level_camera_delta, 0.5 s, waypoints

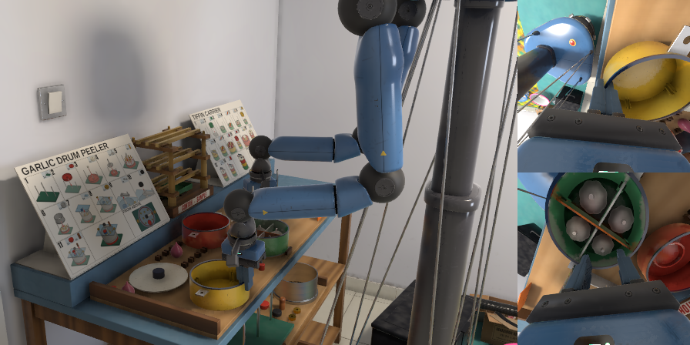R 17 606 1467, 0 100 0, -94 0 -34, 47. L -15 636 1105, 8 98 16, -91 0 41, 4. Base. Camera 1480, 1 30 95, 100 -3 0

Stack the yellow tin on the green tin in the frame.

R500492500500500500500 L501501500500500500496 B500500500
